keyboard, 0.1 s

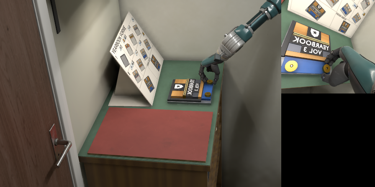R 210 1053 1770, 2 100 -1, -80 2 60, 30, tips 16 25 124, 24 69 125, 6 70 125, -10 40 63, -21 39 57. Base. Camera 1096, -5 52 85, 100 9 0

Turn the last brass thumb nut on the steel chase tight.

> q8 x1 ring 0 0 1 little 0 0 1
